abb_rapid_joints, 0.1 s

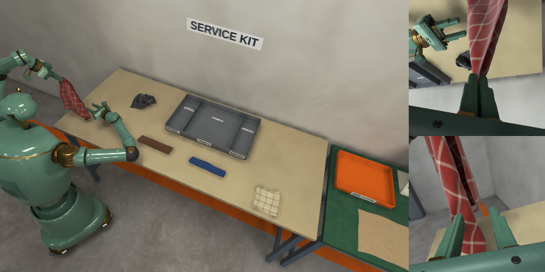R joints 88 62 -73 120 -29 28 -83, 512 -73 147, 16 99 -4, 99 -16 -1, 36. L joints 147 26 -71 95 146 -113 76, 481 35 364, 44 -36 -82, 64 77 1, 2. Torso joints 156. Base. Camera -287 -1095 1287, 60 17 -78, 35 -93 7
T_ROB_R: MoveAbsJ [88.2,61.8,-73.3,120.3,-29.3,28.3,-82.6], vmax, fine, tool0;
T_ROB_R: g_MoveTo 35.9;
T_ROB_L: MoveAbsJ [147.4,26.1,-71.0,94.9,145.6,-112.7,76.5], vmax, fine, tool0;
T_ROB_L: g_MoveTo 1.9;
Set_torso [155.8];
Set_base [0.0,0.0,0.0];

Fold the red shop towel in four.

T_ROB_R: MoveAbsJ [88.5,61.9,-73.6,121.2,-29.5,26.7,-81.5], vmax, fine, tool0;
T_ROB_L: MoveAbsJ [147.4,26.0,-71.1,94.9,145.6,-112.7,76.5], vmax, fine, tool0;
T_ROB_L: g_MoveTo 0.1;
